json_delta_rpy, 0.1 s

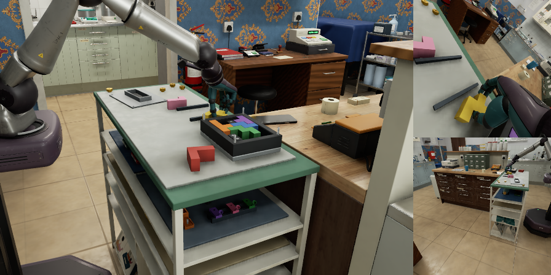R 657 9 905, 0 0 -100, 81 59 0, 40, tips 15 21 124, 24 76 125, 6 76 125, -10 40 61, -21 39 55. Base. Camera 236 -1030 1294, 32 86 -40, 94 -34 2

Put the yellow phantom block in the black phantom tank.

{"arm": {"grip": 0.26, "thumb": {"thumb_x": -1.0, "thumb_y": -5.5, "thumb_z": 4.0}, "index": {"index_x": 0.2, "index_y": 3.4, "index_z": 1.5}, "middle": {"middle_x": 0.5, "middle_y": 3.5, "middle_z": 2.0}}}
